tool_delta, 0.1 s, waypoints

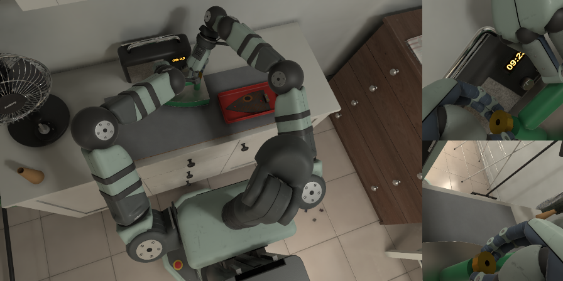R 39 864 538, 1 100 1, -57 2 -82, 20, tips 13 23 104, 19 56 106, 5 56 105, -8 36 47. L -68 861 507, 1 100 0, 32 0 -95, 20, tips 13 -24 104, 20 -57 105, 6 -55 104, -8 -36 47. Base. Camera 1016, 9 94 32, 100 -10 0

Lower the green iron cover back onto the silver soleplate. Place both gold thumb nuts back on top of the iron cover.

R500500499500500500486t501510497i499493498m500497499r500500500 L501501503500499500486t501488496i499507498m500505499r500501501 B500500500
